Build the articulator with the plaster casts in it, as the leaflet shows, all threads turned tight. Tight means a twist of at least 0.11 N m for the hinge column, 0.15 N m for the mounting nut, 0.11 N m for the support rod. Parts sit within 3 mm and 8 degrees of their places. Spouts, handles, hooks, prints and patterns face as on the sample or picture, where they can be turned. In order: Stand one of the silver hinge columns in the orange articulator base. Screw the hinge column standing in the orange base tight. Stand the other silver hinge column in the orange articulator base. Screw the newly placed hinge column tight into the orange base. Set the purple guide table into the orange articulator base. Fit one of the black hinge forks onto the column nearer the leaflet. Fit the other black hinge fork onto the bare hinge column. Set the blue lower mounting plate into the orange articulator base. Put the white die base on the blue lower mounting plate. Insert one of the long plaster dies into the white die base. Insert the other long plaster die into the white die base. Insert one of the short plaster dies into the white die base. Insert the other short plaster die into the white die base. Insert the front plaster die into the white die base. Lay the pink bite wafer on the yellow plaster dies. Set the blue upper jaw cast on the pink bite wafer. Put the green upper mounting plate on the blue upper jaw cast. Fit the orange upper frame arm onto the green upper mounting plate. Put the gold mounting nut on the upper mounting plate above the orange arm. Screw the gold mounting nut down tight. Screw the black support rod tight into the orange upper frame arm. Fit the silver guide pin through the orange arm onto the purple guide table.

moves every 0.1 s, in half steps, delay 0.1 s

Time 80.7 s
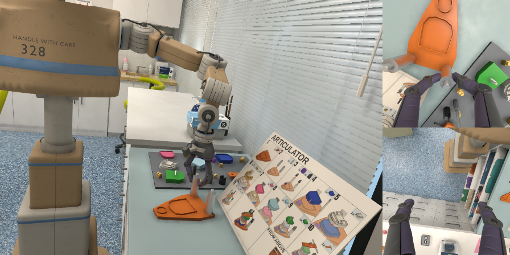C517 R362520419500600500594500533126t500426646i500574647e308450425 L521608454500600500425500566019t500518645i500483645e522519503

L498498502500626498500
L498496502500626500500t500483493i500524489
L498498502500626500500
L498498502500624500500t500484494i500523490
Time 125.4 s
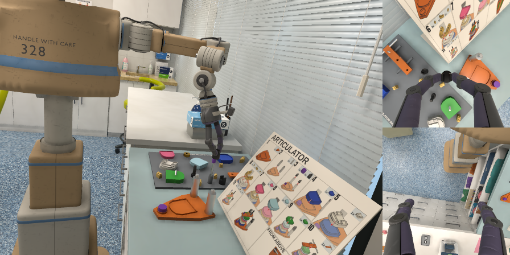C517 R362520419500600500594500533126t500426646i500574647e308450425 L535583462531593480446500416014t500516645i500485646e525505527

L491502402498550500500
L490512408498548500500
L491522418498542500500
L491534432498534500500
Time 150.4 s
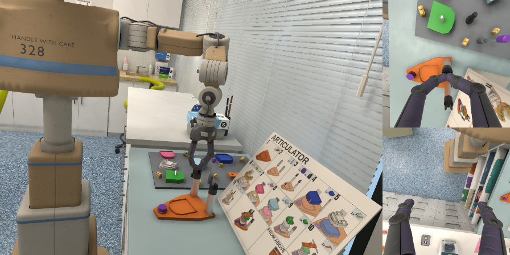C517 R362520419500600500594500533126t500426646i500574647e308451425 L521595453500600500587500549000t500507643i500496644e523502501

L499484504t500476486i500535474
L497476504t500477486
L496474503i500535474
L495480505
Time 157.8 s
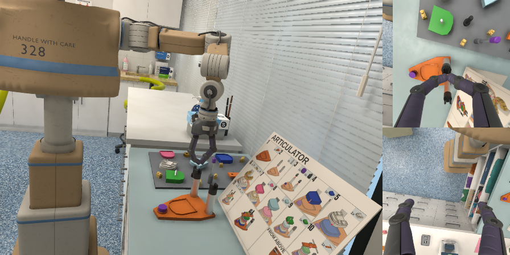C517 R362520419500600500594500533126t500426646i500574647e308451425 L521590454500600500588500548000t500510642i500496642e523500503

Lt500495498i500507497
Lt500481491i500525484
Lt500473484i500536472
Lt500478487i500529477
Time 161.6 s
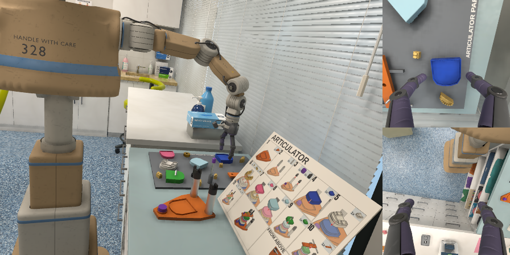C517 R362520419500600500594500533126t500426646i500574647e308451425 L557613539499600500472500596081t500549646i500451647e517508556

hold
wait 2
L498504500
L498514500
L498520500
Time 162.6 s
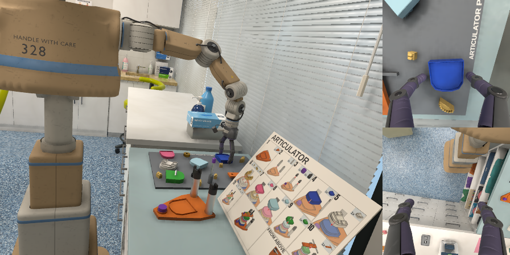C517 R362520419500600500594500533126t500426646i500574647e308451425 L557618539500600500471500596081t500549646i500451647e519509552

hold
hold
hold
Lt500490500i500511500
Lt500493500
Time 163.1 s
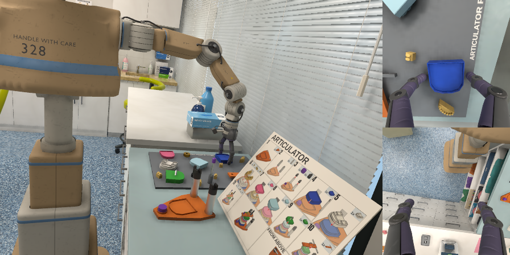C517 R362520419500600500594500533126t500426646i500574647e308451425 L557619539500600500471500596081t500549646i500451647e519508551

Lt500498500i500503500
Lt500496500i500504500
Lt500490499i500515498
Lt500477496i500533492
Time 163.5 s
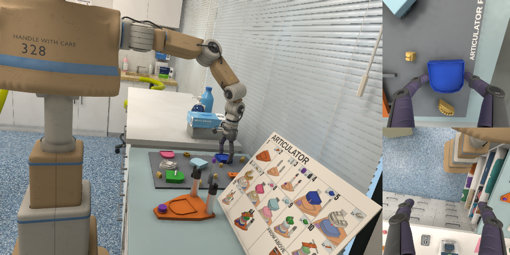C517 R362520419500600500594500533126t500426646i500574647e308451425 L557619539500600500471500596068t500543646i500458647e519508551

Lt500467491i500547482
Lt500471493i500542486
Lt500473494i500537489
L496494501t500478496i500531492
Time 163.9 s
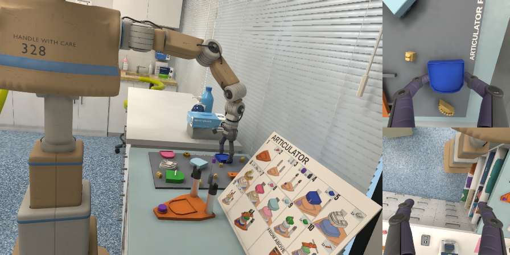C517 R362520419500600500594500533126t500426646i500574647e308451425 L557619539500600500471500596061t500540646i500462646e519508551

L496488501t500481497i500527494
L496476499t500483497i500524495
L493462491500508500500t500484498i500522496
L487448476500520500500t500485498i500521496
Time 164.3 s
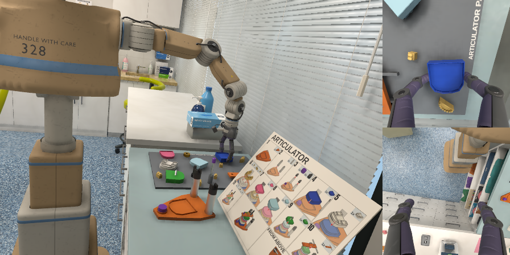C517 R362520419500600500594500533126t500426646i500574647e308451425 L557617539500600500471500596062t500540646i500462646e518508552

L479440461500532500500
L473440446500542500500
L470444437500552500500
L469450433502556500500
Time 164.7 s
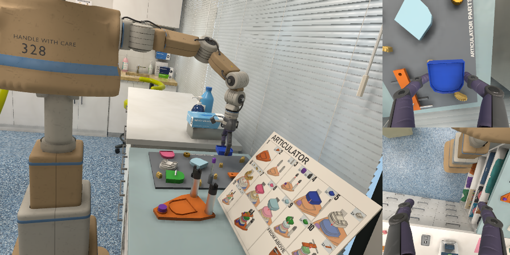C517 R362520419500600500594500533126t500426646i500574647e308451425 L554607532500600500491500600062t500540646i500461647e516506557

L467454431500558502500
L465458427500558502500
L465462429500558500500
L465464427500560500500
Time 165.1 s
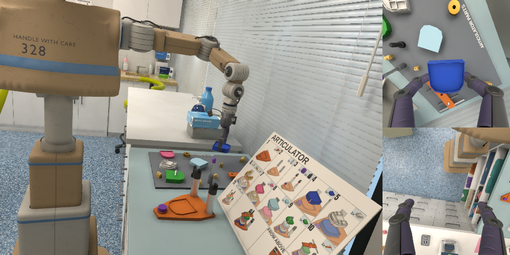C517 R362520419500600500594500533126t500426646i500574647e308451425 L547598518500600500531500595062t500540646i500461647e517504555

L465466427500560502500
L463468426500560502500
L463470426500560500500
L465472427500560500500
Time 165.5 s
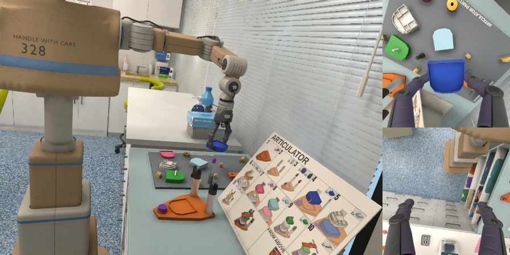C517 R362520419500600500594500533126t500426646i500574647e308450425 L540591501500600500571500570062t500540646i500461647e521504547

L467476429500556502500
L470480437500550502500
L471482446500544500500
L471482444498546500500
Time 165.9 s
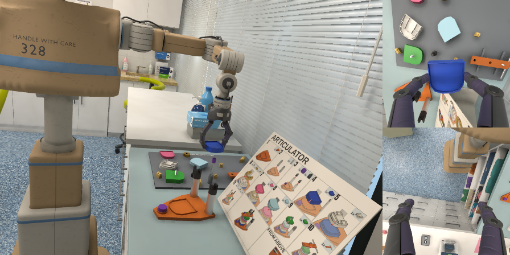C517 R362520419500600500594500533126t500426646i500574647e308450425 L535587488499600501591500542062t500540646i500461647e524504537

Re504502499 L468482435498554500500e509482437
L465484429500560500500e506472426
L466484423500562500500e501464417
L464490424500562500500e495468415
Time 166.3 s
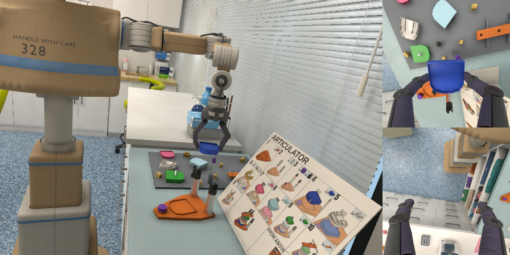C517 R362520419500600500594500533126t500426646i500574647e308451425 L529584475500600500600500506062t500540646i500461647e525501525

L465490427500560500500
L463494428500560500500
L463500426498560500500
L463508426498560500500
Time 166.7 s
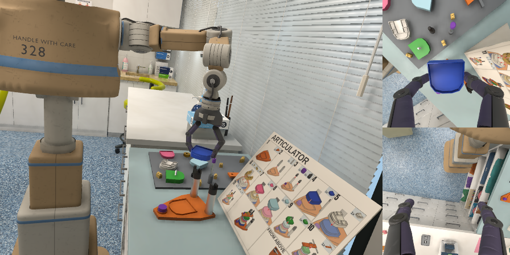C517 R362520419500600500594500533126t500426646i500574647e308451425 L521583457500600501591501458062t500540646i500461647e524496508

L465514427498560500500
L465526429500558500500
L466540435500556500500
L473562446498546500500
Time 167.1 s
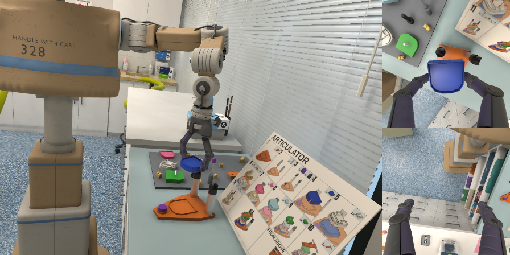C517 R362520419500600500594500533126t500426646i500574647e308451425 L515588442500600502566501425062t500540646i500462647e519496492

L481586461498534500500
L488596482498518500500
L495590495
L500570502
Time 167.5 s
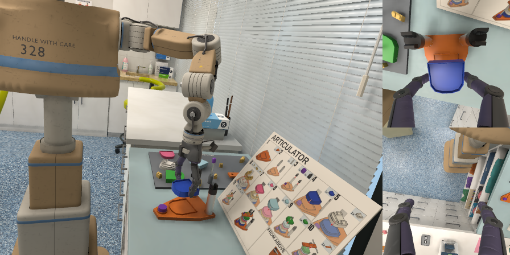C517 R362520418500600500594500533126t500426646i500574647e308451425 L511606435500600501548501412062t500540646i500462647e513505480

L499548504
L499522504
L497506504
hold
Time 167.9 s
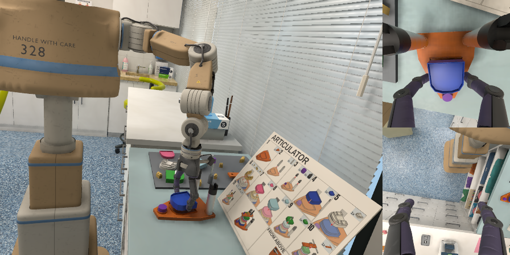C517 R362520419500600500594500533126t500426646i500574647e308451425 L512615435500600501548501412062t500540646i500461647e511512479

L498496502
hold
L500502502
L499508504
L497512504500502500500
L497510504
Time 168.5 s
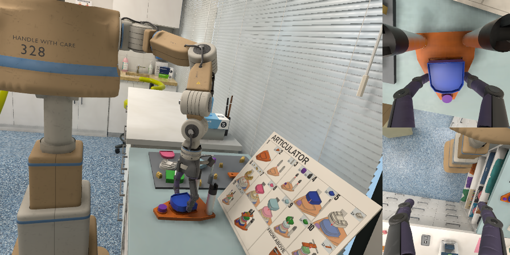C517 R362520419500600500594500533126t500426646i500574647e308451425 L512616435500600501548501412062t500540646i500461647e511513478

L497506504
L498502502
hold
L498498502
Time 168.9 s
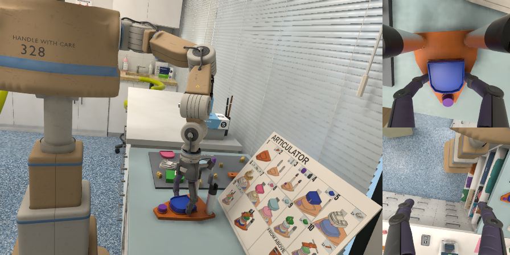C517 R362520419500600500594500533126t500426646i500574647e308451425 L512618435500600501548501412062t500540646i500461647e511514478

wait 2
L498496502t500486498i500520497
Lt500494499i500509499
Lt500501500i500499500
L498492502t500503500i500498500
L497482504t500504500i500496500
L495468505500498500500t500506500i500494500
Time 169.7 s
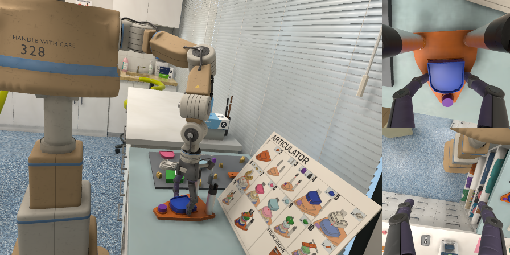C517 R362520419500600500594500533126t500426646i500574647e308451425 L512618435500600501548501412066t500542646i500460647e511514478

L484448516500494500500
L466434530500488500500t500502500
L449436552500480500500
L434450572502474500500e526474544
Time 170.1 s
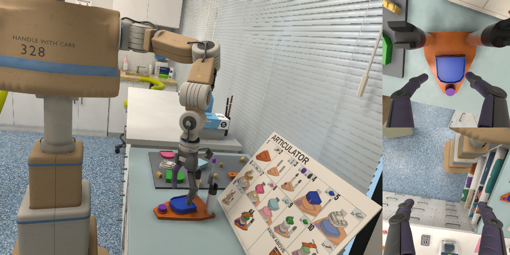C517 R362520418500600500594500533126t500426646i500574647e308451425 L509609438500600500551500414077t500548646i500454647e515508483

L429470589502468500500e524486548
L434484600502464502500e522496547
L445496610502462502500
L456504615502462502500
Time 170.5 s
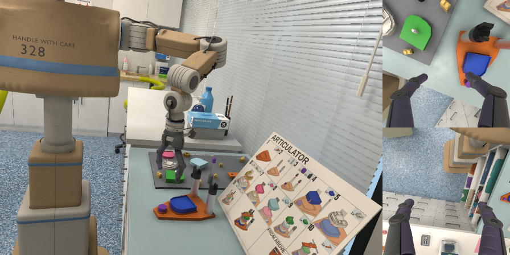C517 R362520419500600500594500533126t500426646i500574647e308451425 L496602454500600500568500427077t500547646i500454647e520505493

L472514619502462500500
L486518619502462500500
L498524617502464500500
L509526614500466500500
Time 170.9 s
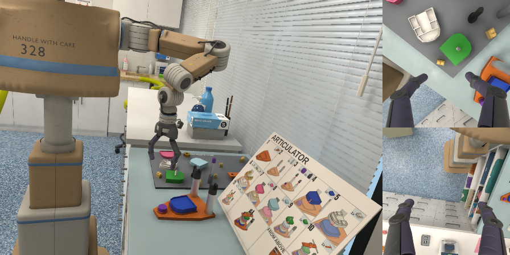C517 R362520419500600500594500533126t500426646i500574647e308451425 L490605477500600500585500448077t500547646i500454647e524508508

L517526599500472500500
L519526583500476500500
L517522557500484500500
L510516534500490500500
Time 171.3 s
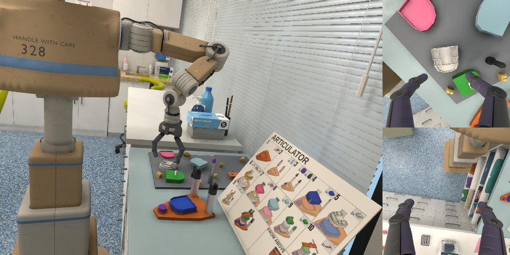C517 R362520419500600500594500533126t500426646i500574647e308451425 L493610496500600500594500465077t500547646i500454647e525510530

L504508515
L499502506
hold
hold
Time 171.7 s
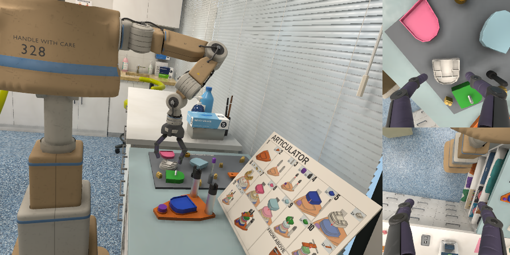C517 R362520419500600500594500533126t500426646i500574647e308451425 L495613502500600500596500471077t500547646i500454647e524510535

L498506502t500498500i500501500
L498514500500498500500t500495500i500507500
L498520500t500499500i500501500
L498520500
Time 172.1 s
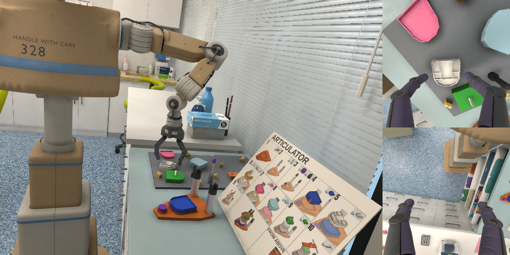C517 R362520419500600500594500533126t500426646i500574647e308451425 L495615502500600500596500472074t500545646i500455647e524511534

L498516502
L498510502
L498504502
hold
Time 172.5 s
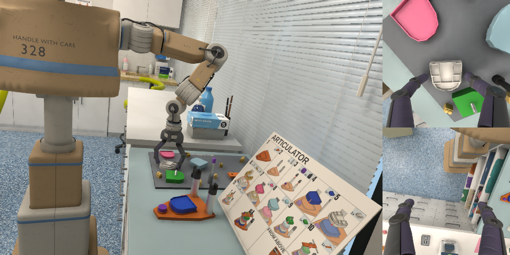C517 R362520419500600500594500533126t500426646i500574647e308451425 L495619502500600500596500472074t500546646i500455647e524512532

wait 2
Lt500490500i500510500
Lt500492500i500512499
Lt500497500i500504500
Lt500499500i500502500
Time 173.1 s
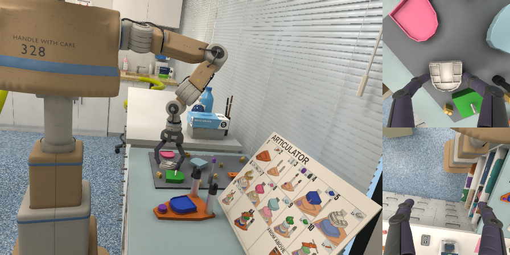C517 R362520419500600500594500533126t500426646i500574647e308451425 L495619502500600500596500472061t500539646i500462647e524512532

Lt500486498i500519497
Lt500473494i500537489
Lt500467490i500546482
Lt500472492i500540485
Lt500475493i500536488
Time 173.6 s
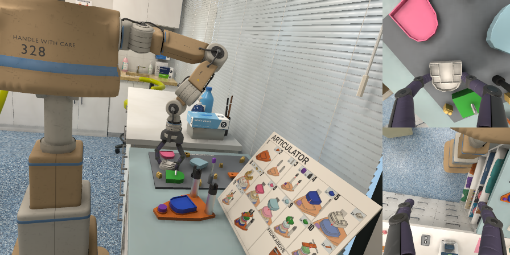C517 R362520419500600500594500533126t500426646i500574647e308451425 L495619502500600500596500472055t500537646i500465647e524512532

Lt500479495i500530491
L498488502t500482496i500526493
L498476502t500484497i500524494
L493460489500502500500t500485497i500522495
L486448470500508500500i500521495
